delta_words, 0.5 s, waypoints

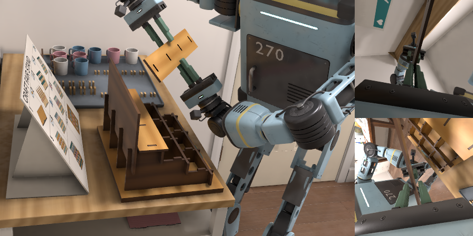R 15 424 1279, 66 71 -24, -67 70 22, 24. L 69 479 1258, -67 -70 23, 67 -71 -21, 5. Base. Camera 724, 5 46 89, 99 -12 0

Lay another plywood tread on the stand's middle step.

R left 55 down 11 away 30 tipaway 7 cw 15 L right 40 down 39 near 25 ccw 11 tipright 14 close 5
